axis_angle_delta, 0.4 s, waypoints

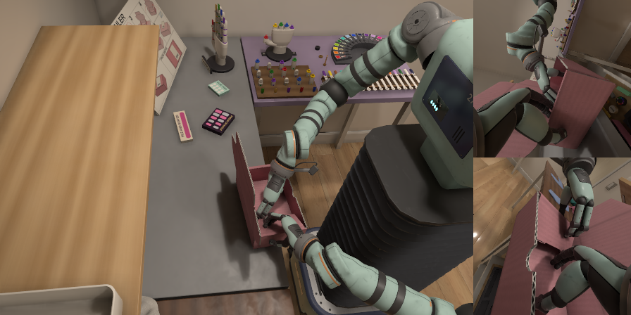R 447 -5 15, 15 -9 -98, 55 83 1, 63, tips 12 2 105, 16 78 105, 4 77 105. L 455 99 54, 52 -25 -82, -12 93 -36, 30, tips 12 -19 104, 18 -64 106, 4 -60 105. Base. Camera 625 476 837, -11 -62 -77, -99 11 5

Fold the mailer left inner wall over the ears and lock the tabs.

right position: 0.0 -0.2 -0.9; rotation: -0.68 0.73 0.01 0.5; gripper: 6.3; thumb: 0.1 0.0 0.0; index: 0.2 -0.1 0.0; middle: 0.0 -0.1 0.0
left position: 0.5 0.1 -2.2; rotation: 0.93 -0.34 0.14 15.4; gripper: 1.0; thumb: 0.1 -0.8 -0.1; index: -0.1 0.6 -0.1; middle: 0.0 0.2 0.0
base: 0.0 0.0 0.0
